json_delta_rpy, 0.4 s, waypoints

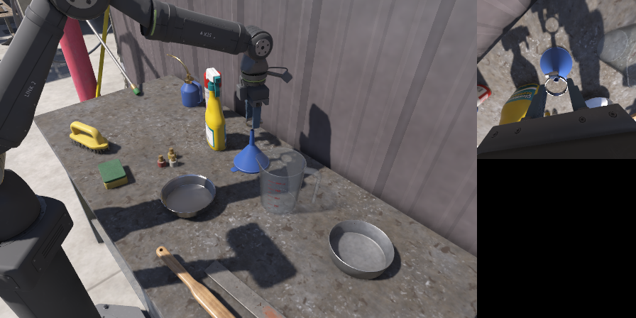R 369 -564 161, 0 0 -100, -91 -41 0, 41. Camera -436 -592 650, 78 7 -62, 9 -100 0

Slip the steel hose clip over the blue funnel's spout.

{"arm": {"position": {"x": -0.4, "y": 2.6, "z": -24.3}, "grip": 0.28}}
